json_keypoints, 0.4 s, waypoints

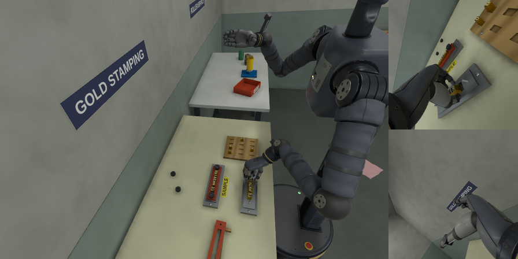R 433 -83 1457, 5 98 17, 98 -9 20, 96, tips 15 -12 123, 21 106 124, 4 106 125, -13 107 122, -28 104 102. L 332 198 889, 3 34 -94, -100 -1 -4, 15, tips 15 -26 124, 15 -68 126, 7 -43 72, -10 -41 63, -22 -40 57. Base. Camera 396 820 1726, 23 -73 -65, -97 -23 -9
{"right": {"points": [427.0, -200.7, 1436.3, 376.4, -77.7, 1445.4, 489.6, -87.6, 1468.9], "thumb": [14.9, -12.0, 123.1], "index": [21.1, 105.6, 124.2], "middle": [3.9, 106.3, 125.3], "ring": [-12.6, 106.7, 121.6], "little": [-28.1, 104.4, 102.2]}, "left": {"points": [328.4, 156.9, 1001.7, 315.2, 197.8, 888.3, 349.8, 198.0, 889.6], "thumb": [15.5, -26.1, 124.3], "index": [15.0, -68.4, 125.7], "middle": [6.6, -42.9, 71.8], "ring": [-10.2, -41.1, 63.0], "little": [-21.7, -39.9, 56.8]}, "base": [0.0, 0.0, 0.000]}

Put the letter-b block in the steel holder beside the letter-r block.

{"right": {"points": [426.9, -200.7, 1436.2, 376.3, -77.7, 1445.2, 489.5, -87.6, 1468.8]}, "left": {"points": [338.4, 138.0, 1027.8, 325.2, 179.0, 914.5, 359.7, 179.0, 915.7], "thumb": [15.6, -25.8, 124.3], "index": [15.8, -68.7, 125.6], "middle": [5.7, -43.7, 73.8], "ring": [-10.2, -41.0, 65.9], "little": [-20.9, -39.7, 59.2]}, "base": [0.1, 0.0, 0.000]}
